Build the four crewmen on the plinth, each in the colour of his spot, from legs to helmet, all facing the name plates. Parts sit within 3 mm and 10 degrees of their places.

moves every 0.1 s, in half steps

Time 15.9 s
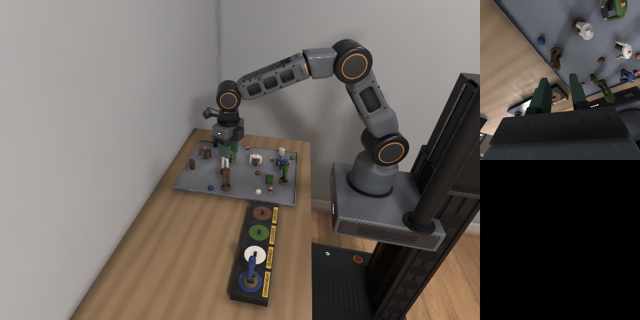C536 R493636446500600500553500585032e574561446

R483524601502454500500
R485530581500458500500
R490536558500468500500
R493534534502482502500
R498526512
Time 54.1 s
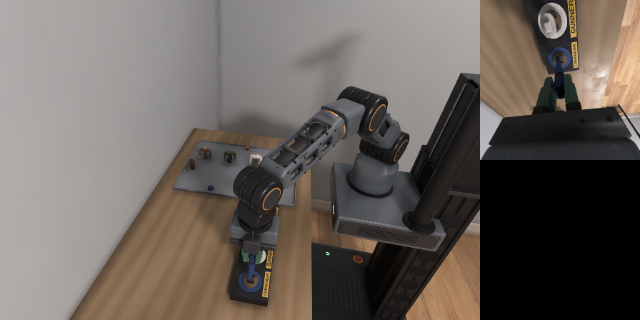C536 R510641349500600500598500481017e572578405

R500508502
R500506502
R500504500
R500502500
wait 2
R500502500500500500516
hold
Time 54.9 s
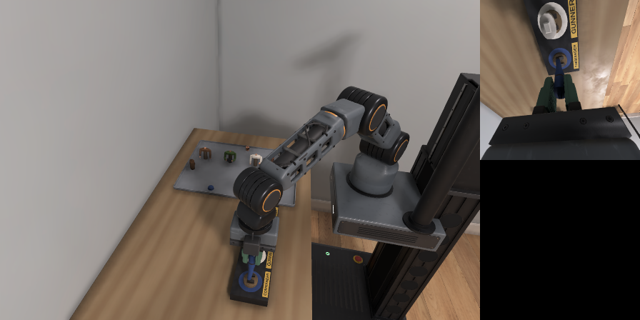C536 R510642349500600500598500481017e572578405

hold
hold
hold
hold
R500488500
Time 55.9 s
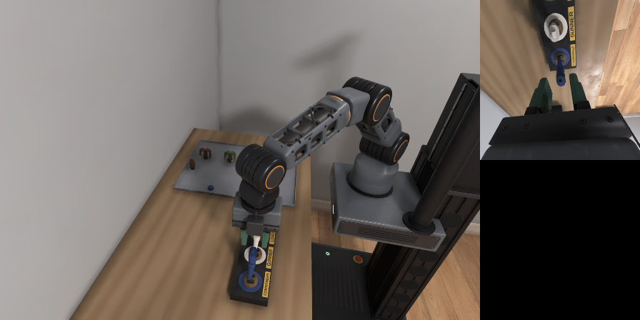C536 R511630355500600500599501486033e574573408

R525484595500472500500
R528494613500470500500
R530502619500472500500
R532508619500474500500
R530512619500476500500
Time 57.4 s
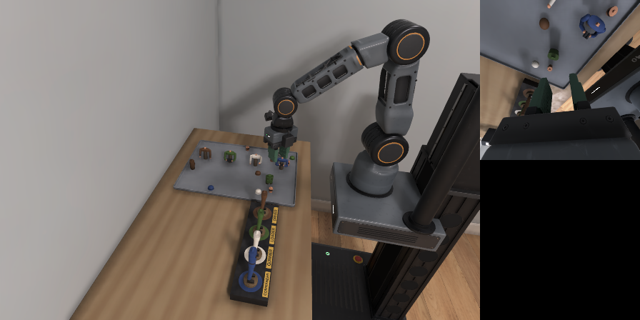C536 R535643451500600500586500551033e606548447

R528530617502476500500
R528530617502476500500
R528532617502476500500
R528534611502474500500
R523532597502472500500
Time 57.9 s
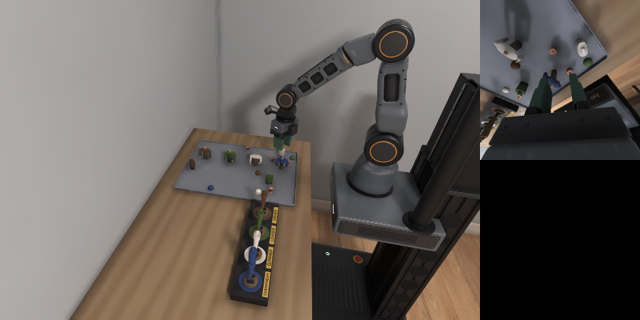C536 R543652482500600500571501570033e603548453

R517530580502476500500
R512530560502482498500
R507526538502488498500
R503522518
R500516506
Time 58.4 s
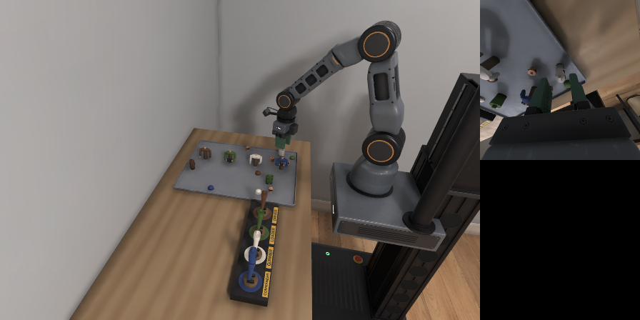C536 R545659493501600500562499579033e597551460

R500508500
hold
hold
hold
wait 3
R500510500
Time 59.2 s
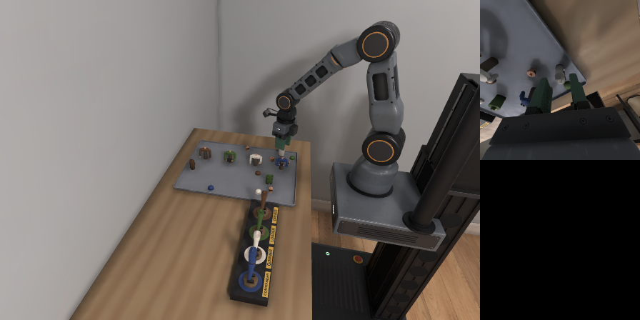C536 R545659493501600501562499578033e597551460

R500520502500500502500
R500526502
R500528500
R500524500
R500520500
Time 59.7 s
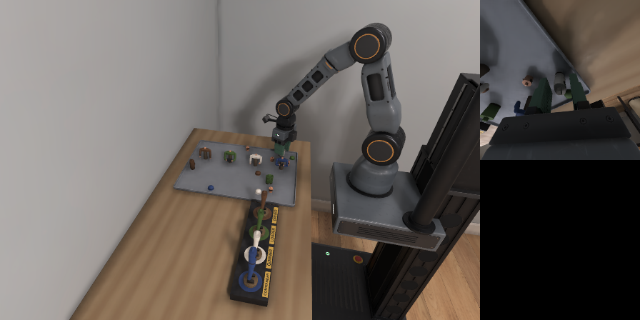C536 R545666493500600500562500578033e593553463

R500512500
R500508500
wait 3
R500500500500500500467
hold
hold
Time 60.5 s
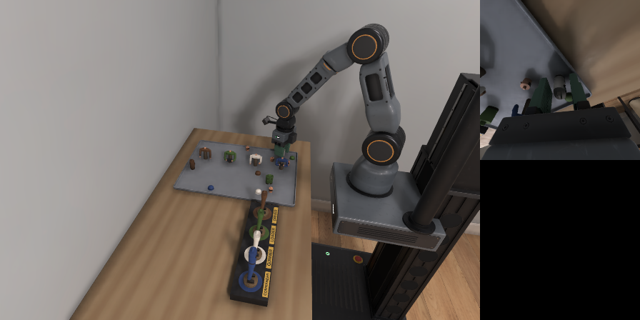C536 R545668493500600500562500578033e591554464

hold
hold
hold
hold
hold
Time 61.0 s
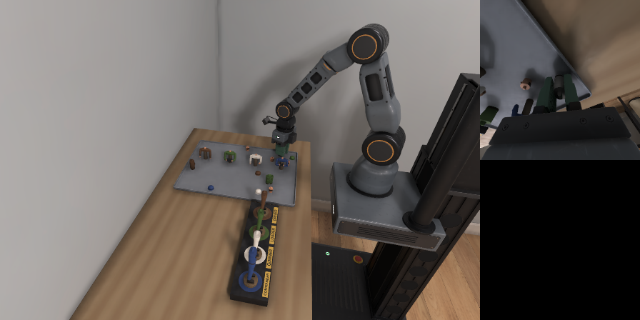C536 R545668493500600500562500578017e591554464

R500488500
R500468498
R496446486500504500500
R489426466500512500500
R484420440500522500500
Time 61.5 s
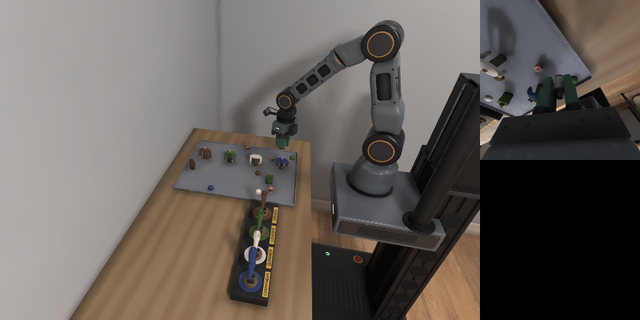C536 R544654488500600501567500574017e599550458

R477426417500528500500
R473438399498530498500
R470450391498530498500
R470460387498528500500
R470466385498526500500
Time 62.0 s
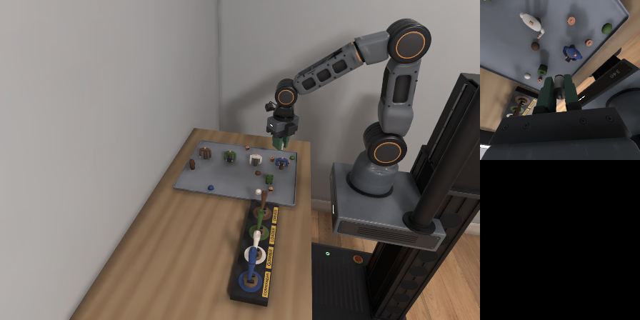C536 R537639460500600501585499553017e609547449

R468472383498526500500
R468478381498526500500
R468482381498524500500
R468486379498524500500
R468490379498524500500
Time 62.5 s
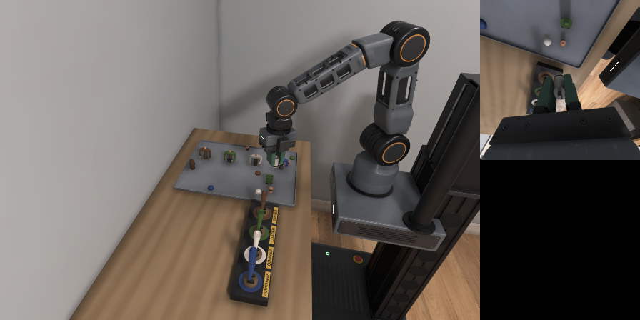C536 R528633427500600501595500532017e604548444

R468492379500524500500
R468494379500526500500
R466496379498526500500
R466500379498526500500
R468504379498528500500
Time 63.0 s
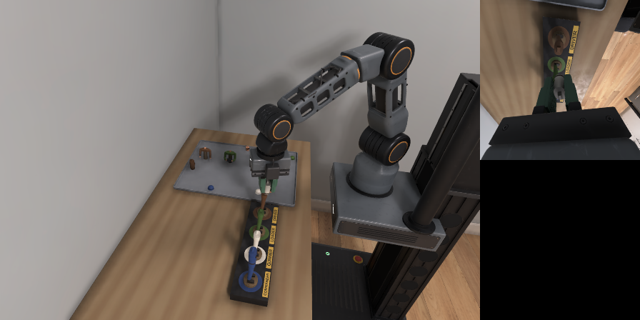C536 R520632394500600501600500508017e591553433

R470508385498530500500
R473512395500532500500
R477514417500528500500
R482518435498524502500
R489520458498516502500
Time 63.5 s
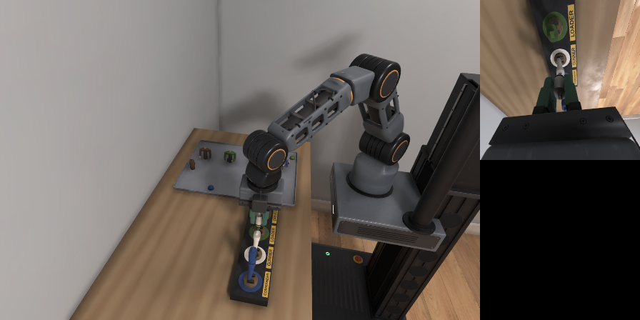C536 R514635370500600501598501482017e580562419

R495520480
R498514494
R500506500
hold
hold
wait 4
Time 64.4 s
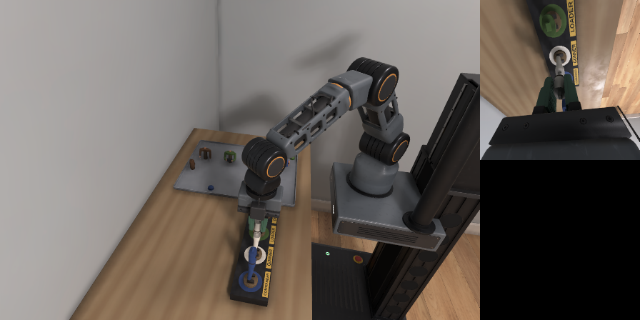C536 R514637369499600500598501481017e579564417

R500506500
R500512500502500498500
R500514502
R498512500
R500510500
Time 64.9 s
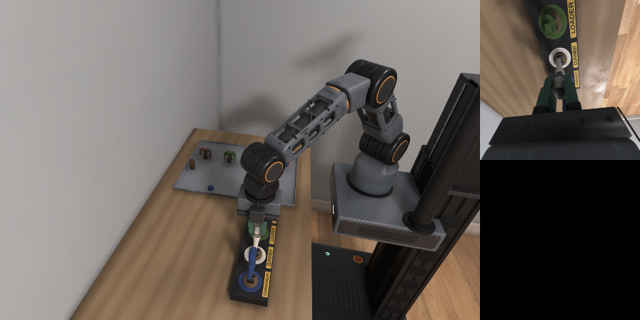C536 R513640369500600501598500481017e578565417

R500510500
R500510502
R500508502
R500506500
R500504500
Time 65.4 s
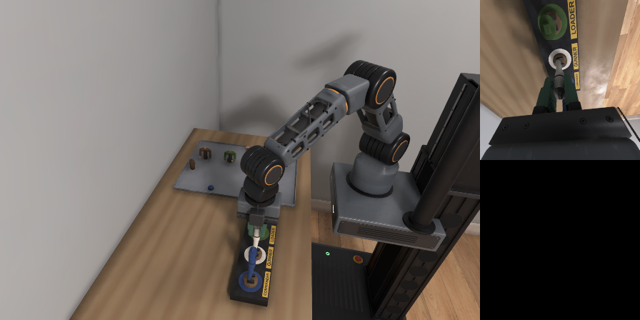C536 R513642369500600501598500481017e577566416

hold
R500502500
hold
hold
R500502500500500500516
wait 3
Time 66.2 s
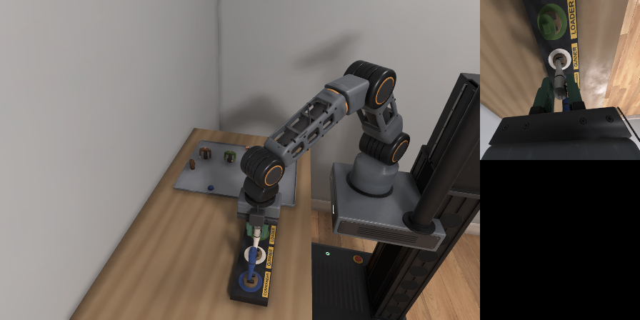C536 R513642369500600501598500481028e577566416

hold
hold
R500488500
R500468500
R500450504500496500500
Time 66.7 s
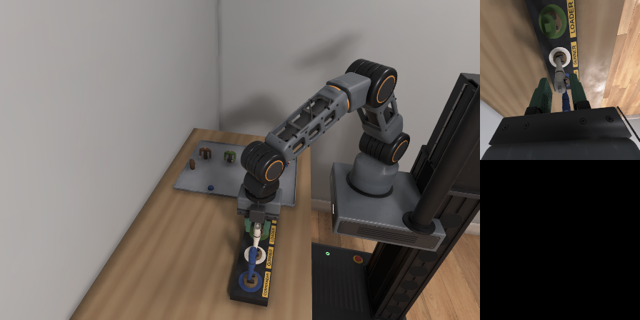C536 R514638369500600501598500481033e578565417

R502444512500490500500
R505452526500478500500
R509472542500462500500
R512490562500450500500
R517502584500442500500
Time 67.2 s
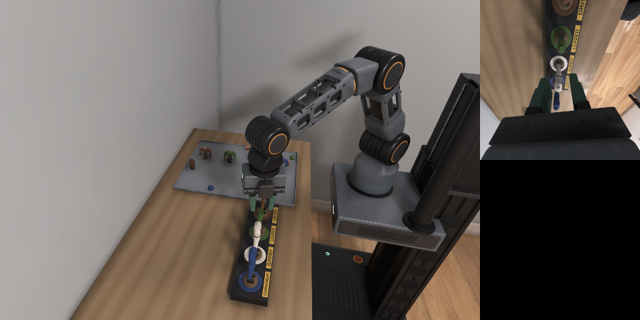C536 R516629380500600501599500514033e583559423

R519512601500436500500
R524522611500436500500
R524530615500438500500
R524534617500440500500
R524538617502440500500
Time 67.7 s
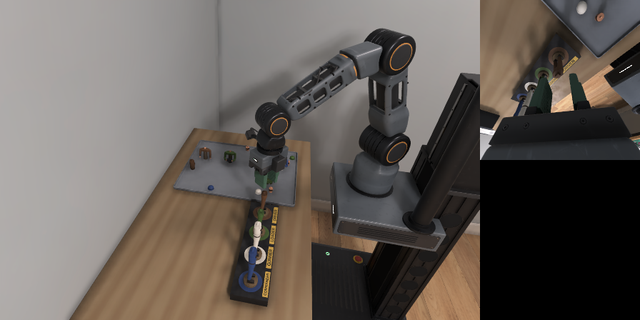C536 R522637412499600500574500567033e593552437

R524544615502440500500
R524548613502438498500
R522548609502438498500
R519546597500438500500
R517544580500442500500
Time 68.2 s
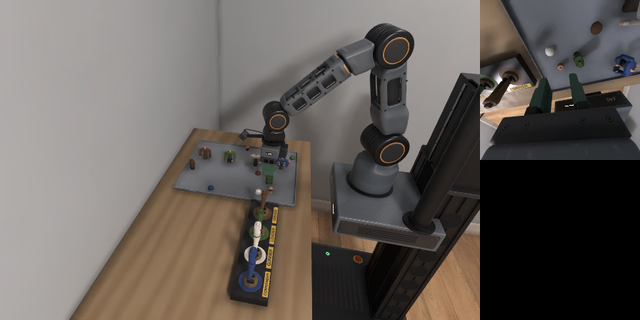C536 R528650441500600500524500597033e596550445

R512538560502450500500
R507534544502460500500
R505530530502474500500
R502526512
R500518502500498500500
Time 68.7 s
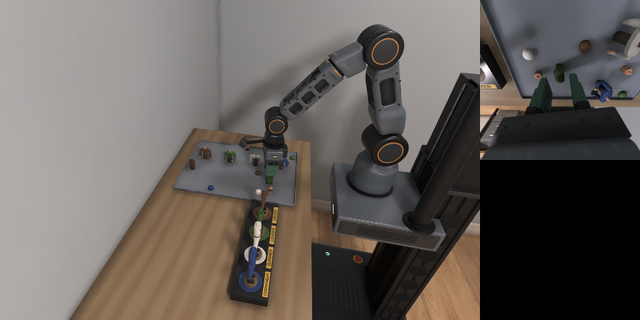C536 R529659449500600501498499600033e592551448

hold
hold
hold
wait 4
R500512500
R500522500
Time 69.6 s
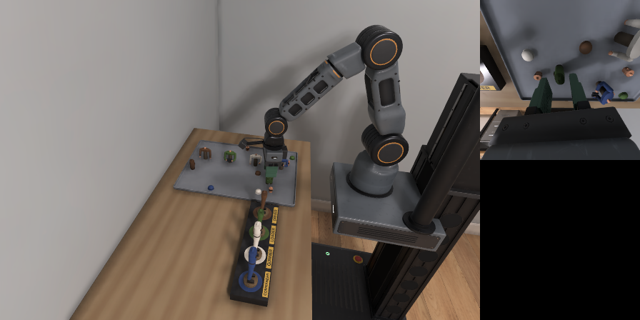C536 R529660450500600501498499600033e590552448

R500526500
R500526500
R500524500
R500520500
R502514500
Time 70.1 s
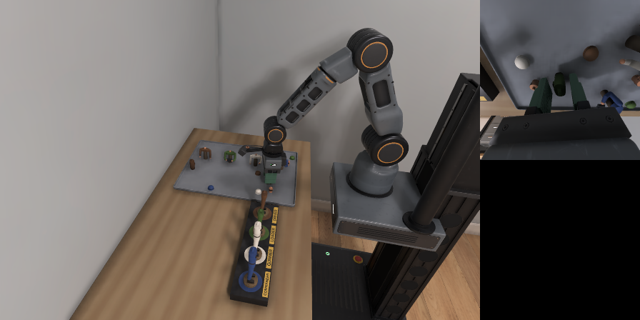C536 R529667449500600501498499600033e585554448

R500508500
hold
hold
hold
R500500500500500500467
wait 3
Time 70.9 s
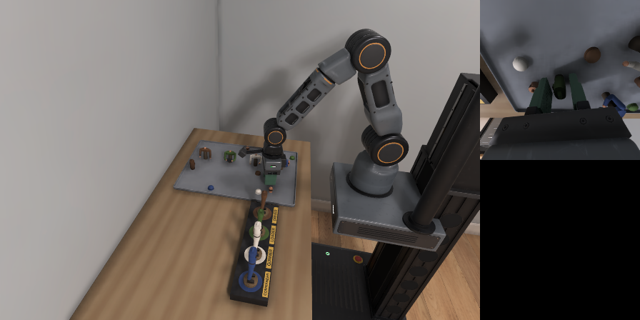C536 R529668449500600501498499600027e585554448

hold
hold
hold
hold
R500496500
R500478500
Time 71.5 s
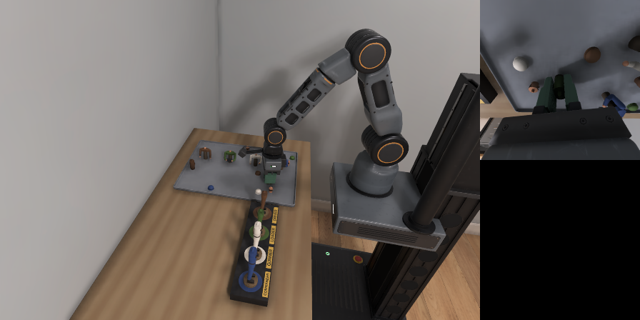C536 R529668449500600501498499600017e585554448

R500458496500498500500
R498432486500488500500
R493412472500474500500
R488406448500458500500
R484412424500446498500
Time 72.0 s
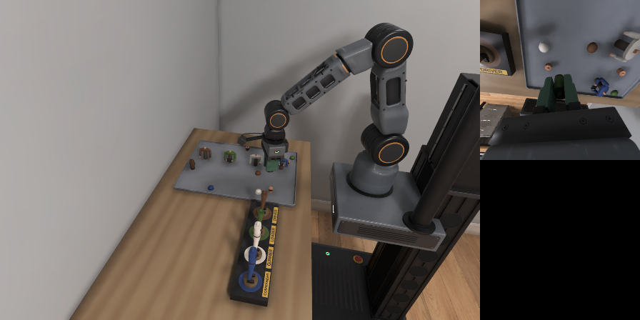C536 R528648443499600501479499598017e597550446

R479430407500442498500
R477444397498440500500
R476458389498440500500
R476470383500440500500
R474484383500438500500
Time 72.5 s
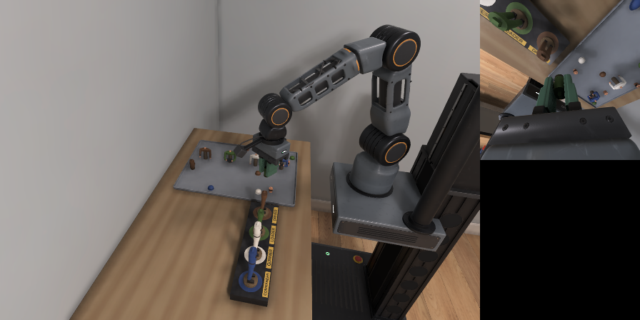C536 R522633414499600501430498572017e596550439

R476494387498438500500
R479504405498442500500
R484510424498448500500
R488516446498458500500
R493520464500468500500
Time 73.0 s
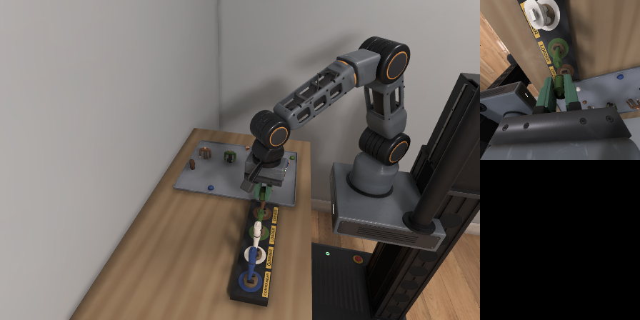C536 R518634391499600501404499528017e587555429

R495520480500482500500
R498520492500494500500
hold
hold
hold
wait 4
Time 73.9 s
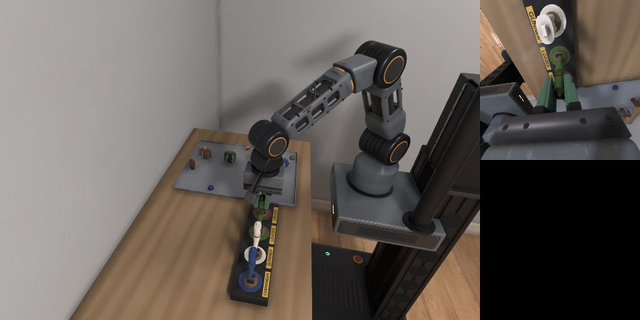C536 R517637388499600501402499520017e585557427

R500506502
R500512502
R500514500498500502500
R502512500
R502510500500500500500
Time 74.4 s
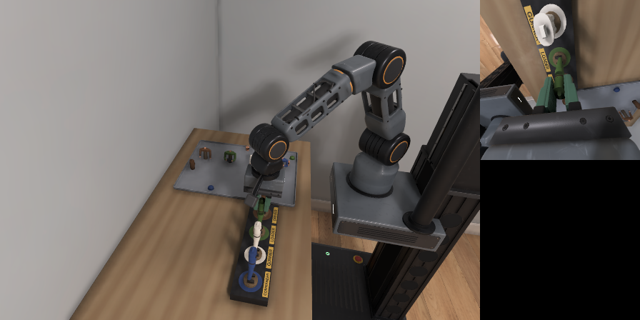C536 R517640388498600500402498520017e585557427

R500510500
R500508500
R500506502
R500506500
R500506500
